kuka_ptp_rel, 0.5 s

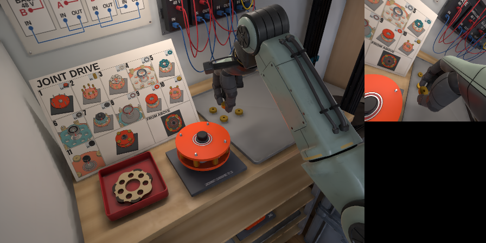R joints 6 6 120 -7 -89 9, 583 -61 139, 1 0 -100, 95 -30 1, 19, tips 20 36 148, 31 74 150, 8 74 149, -13 52 67. Torso joints 681. Base. Camera 155 265 504, 72 -31 -62, -48 -87 -11

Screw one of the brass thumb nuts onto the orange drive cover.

PTP_REL {A1 -9.65, A2 -10.62, A3 10.62, A4 -5.66, A5 -1.33, A6 7.63}
GRIP(4.0)
SET_thumb({thumb_x -1.6, thumb_y 0.8, thumb_z 0.1})
SET_middle({middle_x 0.2, middle_y 1.0, middle_z 0.2})
